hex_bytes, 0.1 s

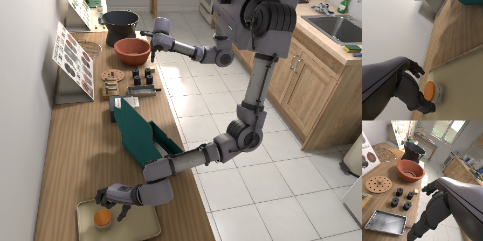R -87 710 1281, -13 99 0, -2 0 100, 96, tips 15 -12 123, 26 105 124, 5 106 125, -16 106 122, -40 102 103. L -171 871 498, -45 86 -25, 79 24 -57, 76, tips 15 -1 125, 25 -93 126, 5 -92 125, -11 -40 66, -27 -38 59. Base. Camera 1748, 5 67 74, 100 -8 0

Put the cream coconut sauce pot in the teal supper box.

8008008008008008000008008008008008008008008008008008008008008008007FE8058928008008003C58017D5800800812800800817800800800800800800800800800800
